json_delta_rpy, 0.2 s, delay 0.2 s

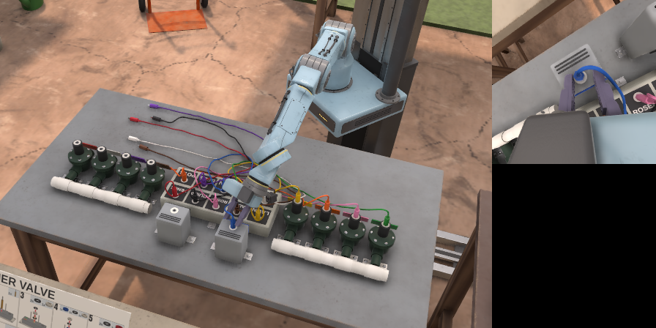R 749 482 125, 64 22 -73, 35 -94 3, 27. Base. Camera 1264 1303 1268, -39 -60 -69, -85 52 3

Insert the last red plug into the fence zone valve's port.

{"arm": {"position": {"x": -9.9, "y": -9.7, "z": 29.3}, "rotation": {"roll": -3.2, "pitch": 1.2, "yaw": 4.4}}}
